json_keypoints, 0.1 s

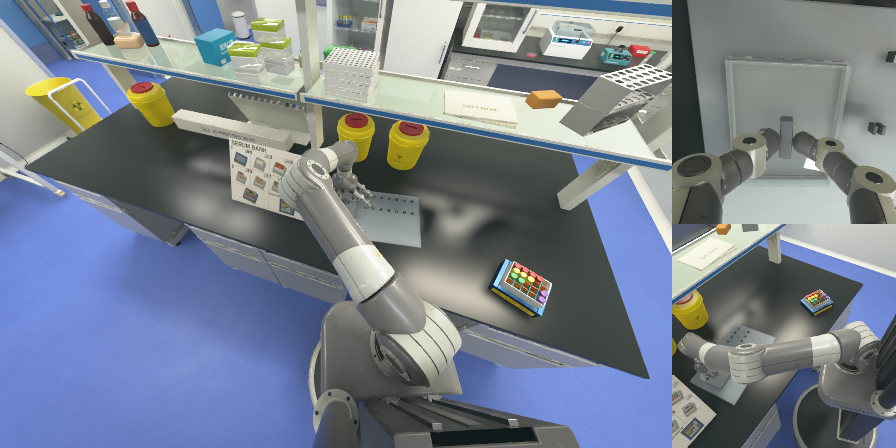R 708 84 55, -1 -4 -100, -19 -98 4, 10, tips 0 -16 176, 30 124 157, 0 18 178, -30 124 157. Base. Camera 11 154 892, 55 -2 -83, -4 -100 0
{"arm": {"points": [708.3, 88.8, 174.9, 710.4, 99.1, 54.4, 704.8, 69.5, 55.6], "thumb": [0.0, -15.5, 176.4], "index": [30.3, 124.3, 157.3], "middle": [0.0, 18.0, 178.2], "ring": [-30.3, 124.4, 157.3]}, "base": [0.0, 0.0, 0.000]}

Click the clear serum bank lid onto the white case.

{"arm": {"points": [708.4, 88.0, 174.6, 709.4, 92.6, 54.3, 705.6, 72.9, 55.2], "thumb": [0.0, -11.1, 174.0], "index": [30.3, 123.5, 158.2], "middle": [0.0, 10.5, 175.3], "ring": [-30.3, 123.0, 158.1]}, "base": [0.0, 0.0, -0.001]}
